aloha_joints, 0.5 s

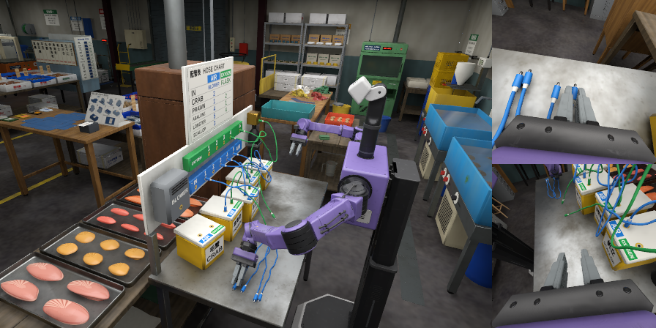R joints 109 95 73 98 107 101 -115, 427 -387 228, 7 76 -64, 100 -9 1, 28. L joints 85 66 61 109 -96 -120 3, 430 468 19, 4 76 -65, 100 -5 0, 11. Torso joints 794. Base. Camera 103 1255 929, 32 -84 -43, -93 -37 3
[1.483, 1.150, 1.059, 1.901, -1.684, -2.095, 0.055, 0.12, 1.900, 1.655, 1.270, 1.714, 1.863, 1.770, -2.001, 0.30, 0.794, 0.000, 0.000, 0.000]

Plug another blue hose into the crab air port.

[1.574, 1.220, 1.082, 1.992, -1.603, -2.178, 0.066, 0.00, 1.900, 1.657, 1.271, 1.714, 1.863, 1.771, -2.003, 0.30, 0.794, 0.000, 0.000, 0.000]
